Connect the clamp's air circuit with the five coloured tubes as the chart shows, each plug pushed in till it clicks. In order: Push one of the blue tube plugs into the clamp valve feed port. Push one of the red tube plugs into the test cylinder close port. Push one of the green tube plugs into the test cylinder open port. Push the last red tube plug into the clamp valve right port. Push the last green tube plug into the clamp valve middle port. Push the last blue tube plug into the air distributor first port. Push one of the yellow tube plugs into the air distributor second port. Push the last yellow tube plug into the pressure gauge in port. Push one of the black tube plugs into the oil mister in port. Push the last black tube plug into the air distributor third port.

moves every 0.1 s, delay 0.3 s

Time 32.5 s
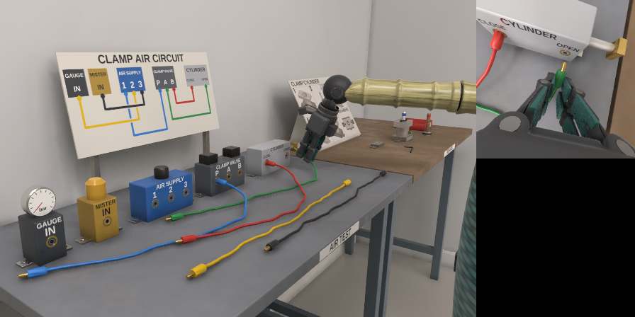C514 R556580580468591524560500580014e686531523

hold
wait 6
R499500500498499498500
R498500501496499495500
R496501502493500489500
R495501503490501485500
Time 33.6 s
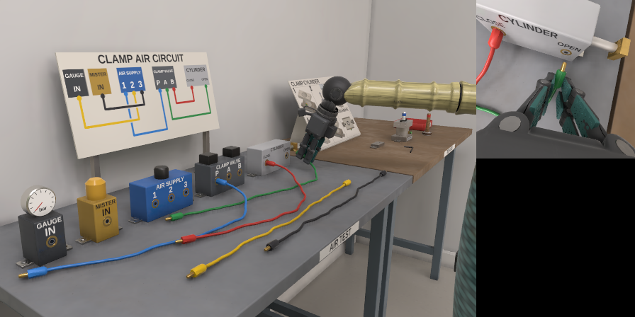C514 R556580580468592524560500580014e685531524

R494501503488500483500
R494501503488500483500
R494500503491500487500
R493499503494500492500
R493499505497500496500
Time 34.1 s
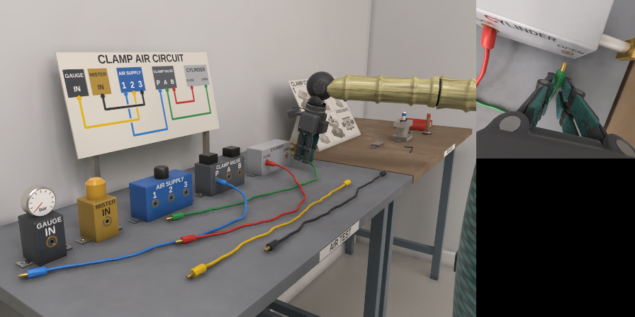C514 R554581581489599507560500580014e666527528

R491499506
R490500507e487503502
R490499507
R489500506
R489500506
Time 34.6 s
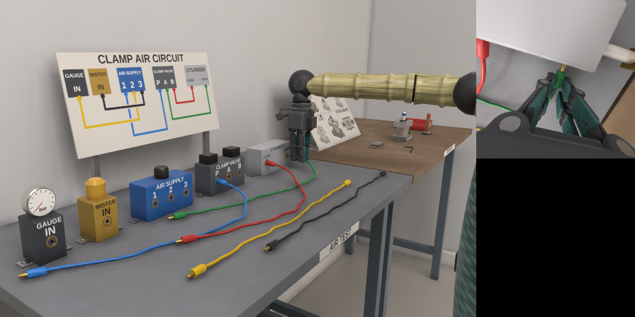C514 R550581584500600499560500580014e655526530

R490500505
hold
R496500501
R498500500
R499500498
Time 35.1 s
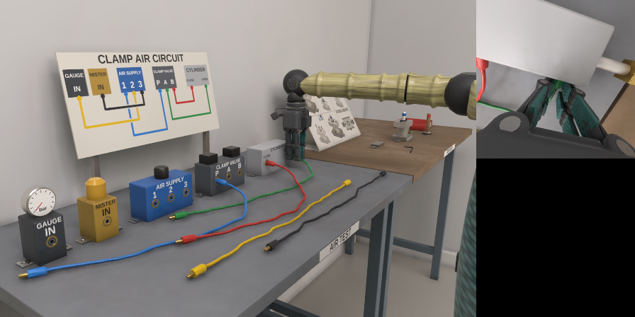C514 R547581587501600499560500580014e651526530

R500500497
hold
hold
R500499497500499500518
hold
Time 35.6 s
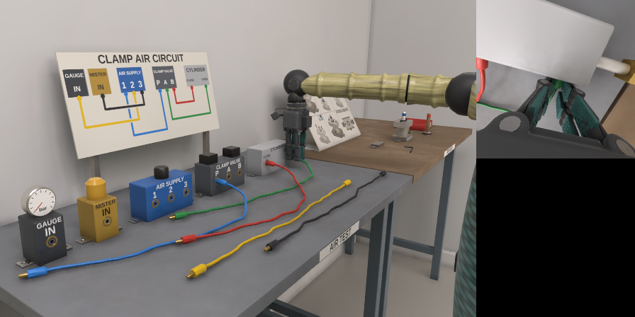C514 R547581586500600500561500580014e653526530

hold
R501500499
R501498499
R502494496
R503487490502500501500
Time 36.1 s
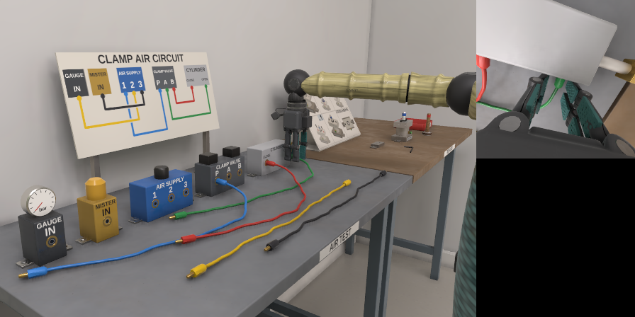C514 R548581586500600500560500580032e653526530

R504479482505499502500
R502474472509496505500
R497474461514492507500
R491477452518490509497e534499493
R486481447519489509500e528502494
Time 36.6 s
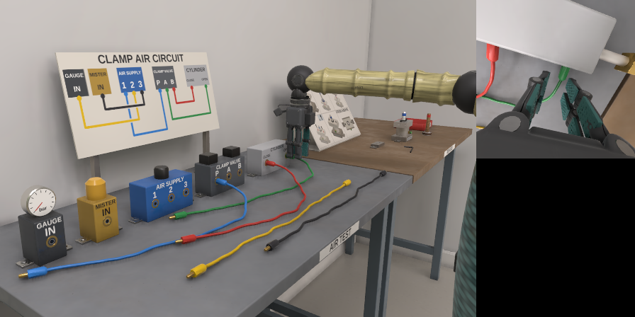C514 R549575581498600505559497581032e661523529

R483485446518488509500
R480489446516487508500
R479491446513487507500
R478493446511488506500
R477495446508488504500e489497502
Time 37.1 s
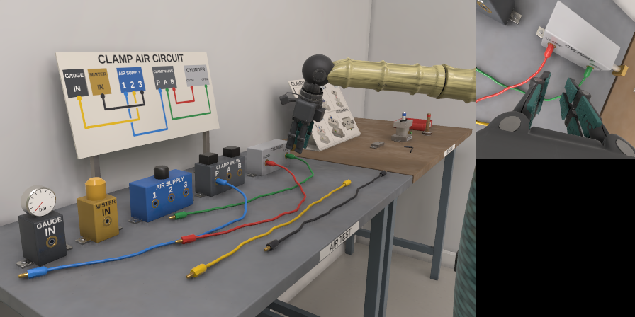C514 R543564554478591535544477587029e674522526

R476497445505487501500e481496504
R476498446503487500500e477496505
R475499445501487499500
R475500446500488498500
R475501447500487498500
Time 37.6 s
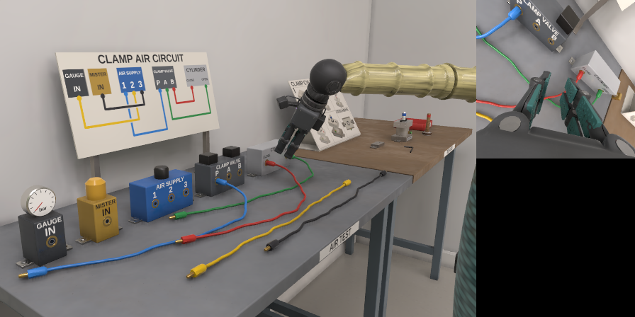C514 R531562525463583543526465590029e667520527

R474501446500487499500e464493503
R474501446499487499500e461495502
R474503446499486498500e459494501
R474504447499485498500e460493500
R474504447498486498500e458495499
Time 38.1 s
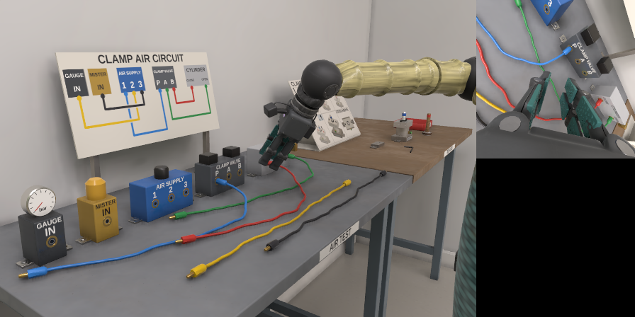C514 R518562496456583534503463593029e648515529

R474505446498486497500
R474506448500485497500
R474507448501485496500e450493492
R477507453501486496500e453497491
R480508461502487496500e458498490
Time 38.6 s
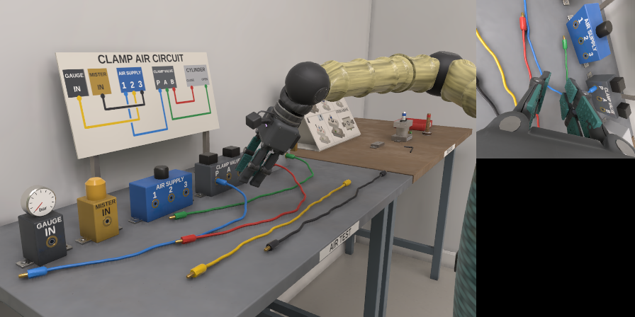C514 R504564468453586521477465591029e624511527

R486507473503489496500
R492506484503493497500
R496503492502496499500
R499501497500498500500
R500500500
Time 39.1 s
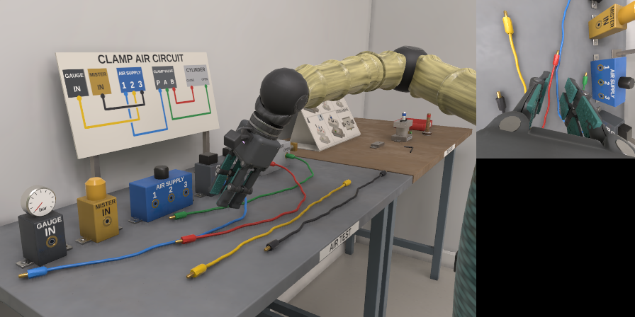C514 R494568448456588514454464581029e604509523

hold
hold
hold
hold
R500500500
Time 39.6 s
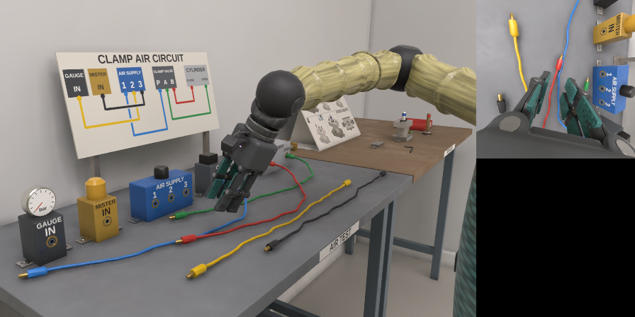C514 R494569446456589514452464580029e603509523

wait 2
R496503500499500496500
R491506501497501492500
R483512502495503485500
R478516503493504479500e461507487
R474520503492504476500
R475523503492504477500
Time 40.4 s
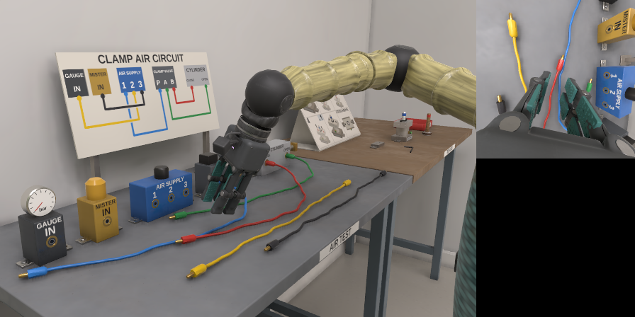C514 R490571447467594511450473582029e597509521

R484524502495503484500
R492525500497501492500
R498520500
R500513500
R500506500
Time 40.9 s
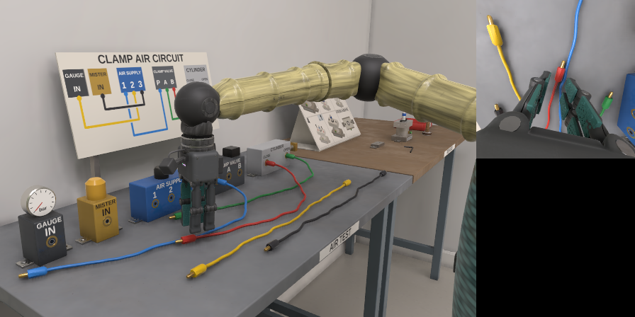C514 R480583448500600500450500587029e579516514

hold
hold
hold
R500500500500500500471
hold
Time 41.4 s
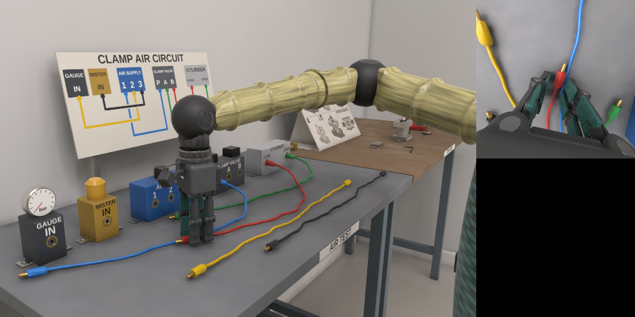C514 R480587449500600500450500587029e579517514

hold
hold
hold
hold
hold
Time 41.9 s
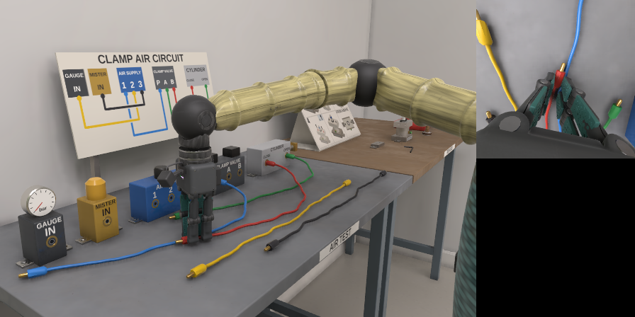C514 R480587449500600500450500587015e579517514

hold
R501495500
R501489501
R502479504501501501500
R503471507501501503500e511487503
R506460513502503507500e522483507
R509455519504505511500e534479511
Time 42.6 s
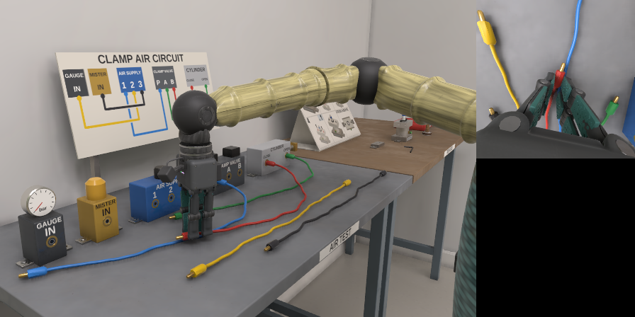C514 R480583449499600500450500587015e580515514

R513452526506508517500e545477513
R515453531507511521500e554480515
R518458536507513523500e560487516
R521464541506515523500e562492514
R523470545505517520500e559498512
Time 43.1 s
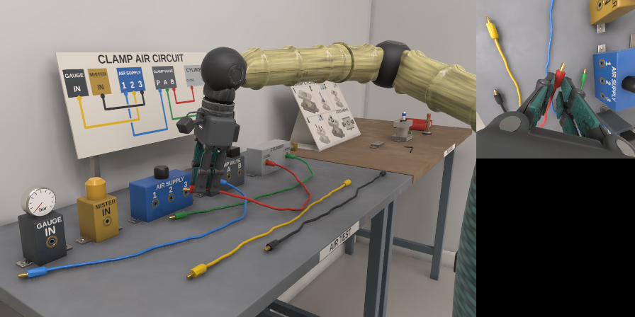C514 R486559461475596510464481591015e600504520

R525474548503518516500e554502509
R526483550500519510500e550505508
R527490551497519506500e543507505
R527498552495520503500e540510505
R527506552493521502500e535513504
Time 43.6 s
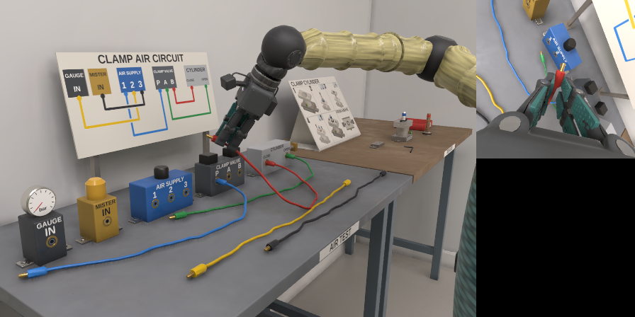C514 R498544485451583528502469595015e630504526

R525515550491521501500
R524524548490520500500
R520534543489518499500
R515541538488516499500
R509546530490513499500e510525504
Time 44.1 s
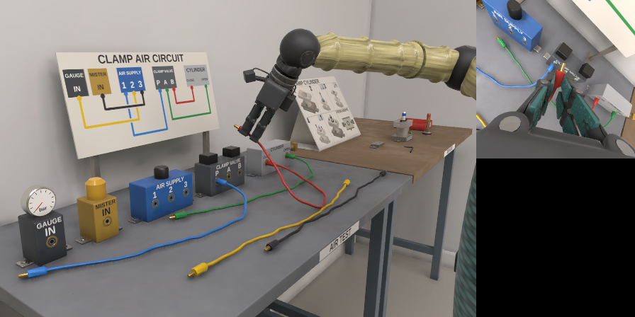C514 R512549512460586533538483591015e649511528

R505548521492510500500
R502542513494507500500
R500534507496505501500
R499522503
R499514501500501500500
